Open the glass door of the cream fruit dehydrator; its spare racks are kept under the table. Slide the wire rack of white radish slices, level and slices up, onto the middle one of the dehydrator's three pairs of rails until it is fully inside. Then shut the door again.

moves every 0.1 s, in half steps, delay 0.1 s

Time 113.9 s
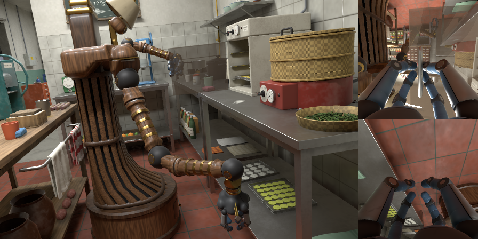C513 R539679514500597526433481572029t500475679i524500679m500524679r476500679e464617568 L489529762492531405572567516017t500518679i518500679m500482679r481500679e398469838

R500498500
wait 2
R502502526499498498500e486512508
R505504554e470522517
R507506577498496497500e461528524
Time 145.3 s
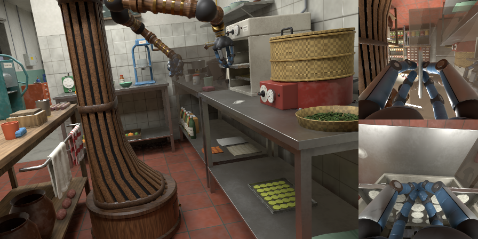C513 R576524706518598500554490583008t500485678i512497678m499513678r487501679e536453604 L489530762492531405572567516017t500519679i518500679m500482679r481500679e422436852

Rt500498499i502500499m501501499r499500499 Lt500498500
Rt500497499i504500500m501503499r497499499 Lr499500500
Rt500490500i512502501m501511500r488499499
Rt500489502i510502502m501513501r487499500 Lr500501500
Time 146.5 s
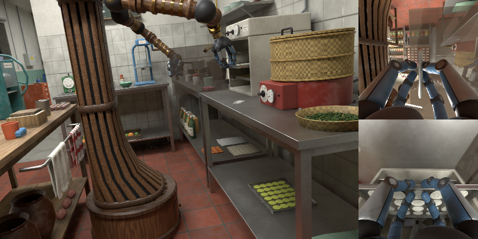C513 R578524707534594506553476581030t500475679i524500679m500525679r475500678e535455600 L489530762492531405572567516017t500518679i518500679m500482679r482500679e422436852

R512496499508498467500
R517496500506498465500 Lt500499499
R521498502506498465500
R530498503508498467500e495512496
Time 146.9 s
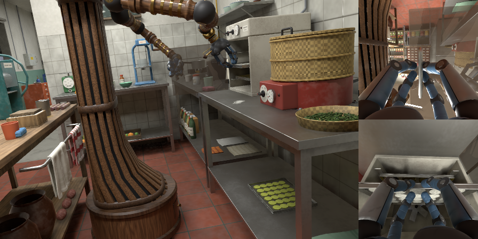C513 R582523707556582511543459581030t500475679i525499679m500525679r475500678e533457596 L489530762492531405572567516017t500519679i518500679m500482679r482500679e422437852

R535500504508500467500e496512501
R541500504506500465500
R542500506506500468500 Lr499500500
R541500504506500471500
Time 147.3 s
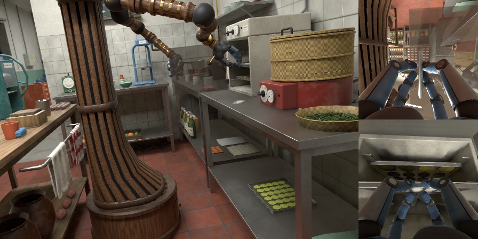C513 R592523709575565515531446578030t500475679i525500679m500525679r475500678e532460595 L489530762492531405572567516017t500519679i518500679m500482679r482500679e422436852

R535498504505500476500
R527500502504500482500
R514498499503500488500
R505498496
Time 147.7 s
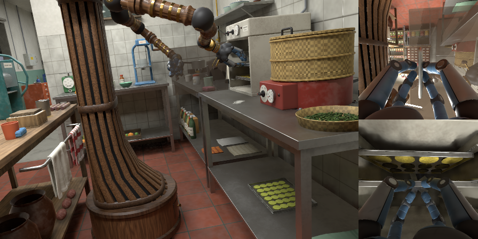C513 R599522710584552517522440577030t500475679i525500679m500525679r475500678e531464597 L489530762492531405572567516017t500519679i518500679m500482679r482500678e422436852

Lt500499500
hold
hold
R482496489500498500500e501494492 L497498482500498500500
R462494476e495496474 L497498460500492500500
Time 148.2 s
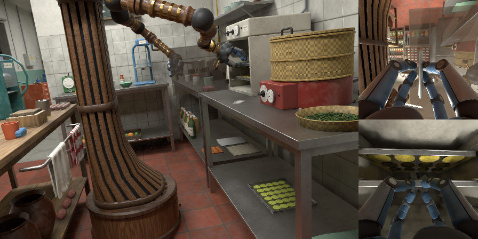C513 R600522710585550517521439576030t500475679i525500679m500525679r475500678e531465596 L489530762492531405572567516017t500519679i518500679m500482679r481500678e422436852

R440490460500496500500e488500457 L498500437500486500500
R424488449500496500500e482500446 L499500421499484498500
R420484440501496502500e479494438 L503498410497480500500
R425480429499498506500e475490429 L509498406498478501500t500501500
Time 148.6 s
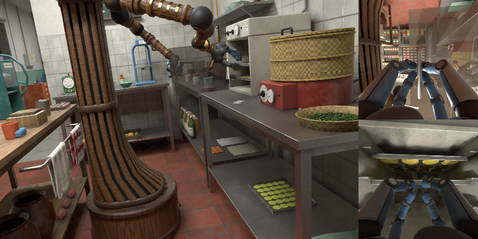C513 R588521703584550519519439577030t500475679i525500679m500525679r475500678e528464587 L490530750500530405571567521016t500518679i518500679m500482679r481500678e419440852

R439474418498500511500e473478423 L514500405498476501500
R453468410499502516500e469464416 L519498406499476498500
R467464405499504518500e467452415 L525498406499476498500
R474462402498506521500e463446418 L531498407499476498500
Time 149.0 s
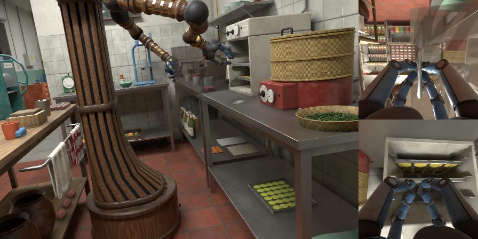C513 R574515685580556520523440577030t500475679i525500679m500525679r475500678e522459568 L494530729516528405566568531017t500519679i518500679m500482679r481500678e418449850

R480462400497508522500e459442416 L536500411499476498500
R480460400497508522500e453438418 L540500413499476498500
R480460400500506523500e445430419 L545498414499476498500
R480460400500506523500 L551498417499476498500
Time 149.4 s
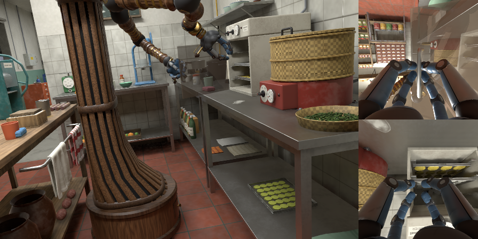C513 R569507664571569516535446577030t500475679i525500679m500525679r475500678e512447549 L503530710532526409560568541017t500519679i518500679m500482679r481500679e422464846

R480460400497506522500 L554500422499476498500
R480460400497506522500 L559498426499474498500
R479462406500506523500e430430443 L565498429499474498500
R481464412500506520500 L567498433499476498500
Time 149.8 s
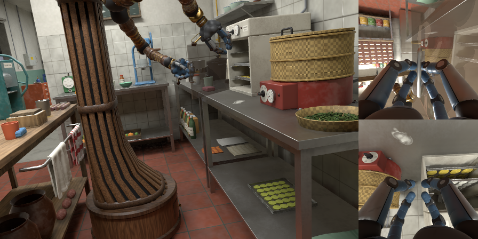C513 R564499642559580512547454575030t500475679i525500679m500525679r475500678e497432533 L516530693548525416553569550017t500519679i518500679m500482679r481500679e430481836

R485468426498506517500 L572500439498476497500
R490474443498504514500 L575500444498476497500
R493484468499502508500 L579500449499474498500
L580500453499474498500
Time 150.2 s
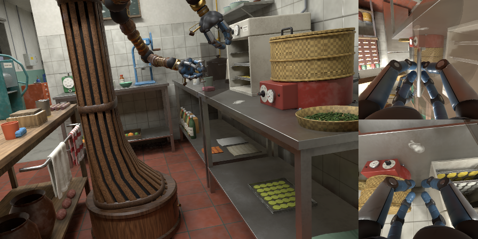C513 R560493625549587509555461574030t500475679i525500679m500525679r475500678e484421524 L533530679561522424545569557017t500519679i518500679m500482679r481500679e438498821

R500498500 L583500458499476498500
L585498464499476498500
L587498470498474497500
L588498474498474497500e525552406
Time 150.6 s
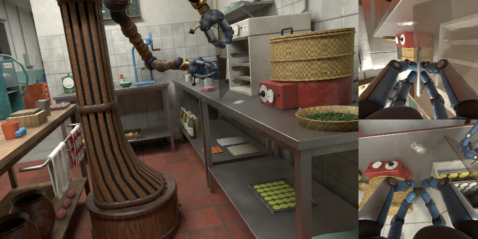C513 R560493623548587509556462574030t500475679i525500679m500525679r475500678e483420523 L552530670574521436535569563017t500519679i518500679m500482679r481500678e445511803

L590498480500476497500e529542408
L592500486500476497500e525536406
L580500493498478497500e519528416
R497498502 L562500496498482497500e514520432
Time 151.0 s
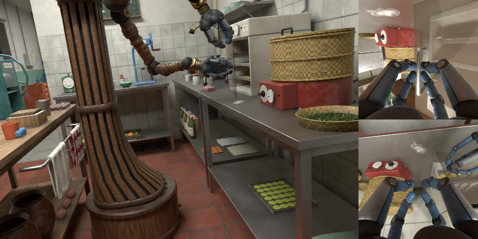C513 R560493623548587509556462574030t500475679i525500679m500525679r475500678e483420523 L573529665584520450525569568017t500519679i518500679m500482679r481500679e451520784

L550500500499486498500e515514446
L541500502499488498500e515510456
L537498502499490498500e515506464
L534498502500490497500e518502467
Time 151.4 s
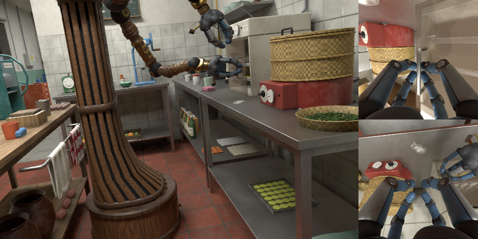C513 R560493623548587509556462574030t500475679i525500679m500525679r475500678e483420523 L586530664589518459518570569018t500519679i518500679m500482679r481500679e455523773

L521500502e512500476
L506500501
L500498503500498500500
hold
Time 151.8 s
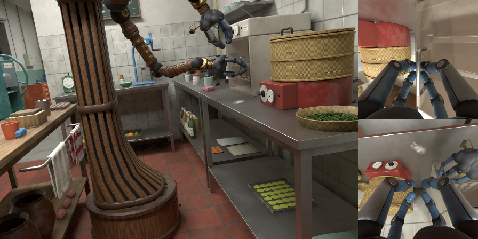C513 R560493623548587509556462574030t500475679i525500679m500525679r475500678e483420523 L591530665591517462516570570018t500519679i518500679m500482679r482500678e457523769

Lr499501501
hold
Lr498501502
R496498505 L498498501
hold
Lr497501502
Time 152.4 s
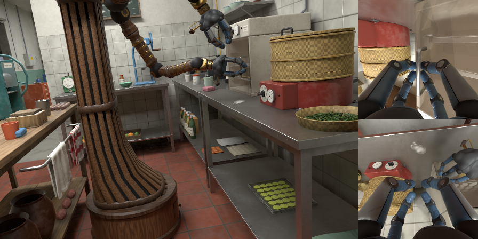C513 R560493624548587509556462574030t500475679i525500679m500525679r475500678e483420524 L591530665591518463515570570018t500519679i518500679m500482679r483500679e457523768

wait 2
L497498502t500504500i504500500m500496500r492501501
L494498505t500509500i510500500m500490500r484501501
L492498506t500511500i512500500m500488500r480501500
L491496504r481501501
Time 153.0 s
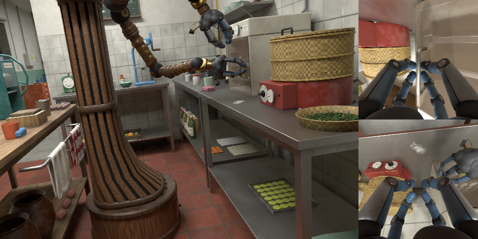C513 R560493624548587509556462574030t500475679i525500679m500525679r475500678e483420524 L591530665591518463515570570024t500523679i522500679m500479679r479500678e456524769

L492494506r484501501
L493496508
L495498506r492500502
L492498503r495500502
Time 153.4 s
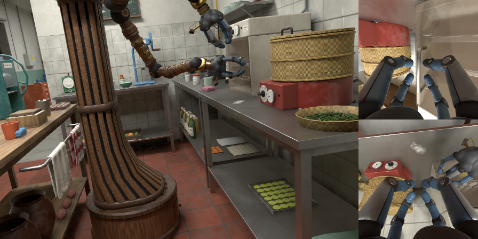C513 R560493624548587509556462574030t500475679i525500679m500525679r475500678e483420524 L589529666591518463515569570041t500530679i531500679m500469679r464500677e455524769

L476494511r498500503
L457490520r501500502
L438486527r507500500
R497496502500500500500 L426484531r509500499e449506538
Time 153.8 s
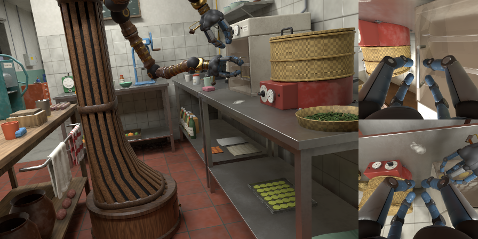C513 R560493624548587509556462574030t500475679i525500679m500525679r475500678e483420524 L584528668591518463515569570042t500531679i531500679m500469679r460500680e450526771

L424484532
L428486531r504500499
L439488525
L452490519
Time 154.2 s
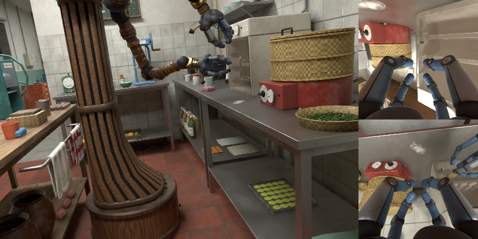C513 R560492624548587509556462574030t500475679i525500679m500525679r475500678e483420524 L568525674591517463515570570042t500531679i531500679m500469679r468500679e438526781

L473494510
L490496503
hold
hold
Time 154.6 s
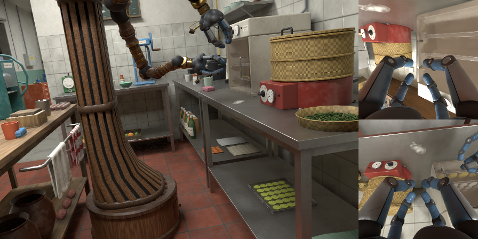C513 R560493624548587509556462574030t500475679i525500679m500525679r475500678e483420524 L562524677591518463515570570042t500531679i531500679m500469679r469500679e434526785

hold
hold
L498498504
L498496504
L498496504
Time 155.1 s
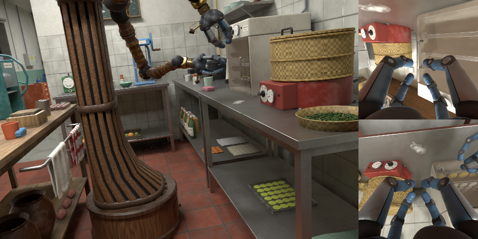C513 R560493624548587509556462574030t500475679i525500679m500525679r475500678e483420524 L562524677591518463515570570042t500531679i531500679m500469679r469500679e434525785

hold
hold
hold
hold
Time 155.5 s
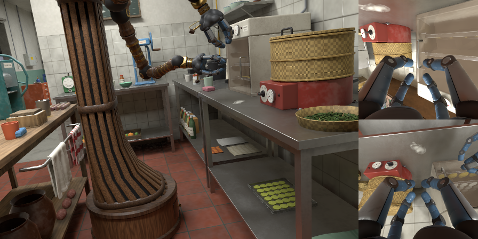C513 R560493624548587509556462574030t500475679i525500679m500525679r475500678e483420524 L562524677591518463515570570042t500531679i531500679m500469679r469500679e434525785

hold
hold
hold
hold
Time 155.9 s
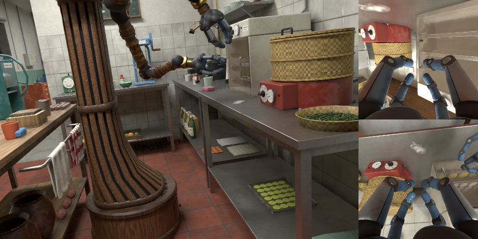C513 R560493624548587509556462574030t500475679i525500679m500525679r475500678e483420524 L562524677591518463515570570042t500531679i531500679m500469679r469500679e434525785

done
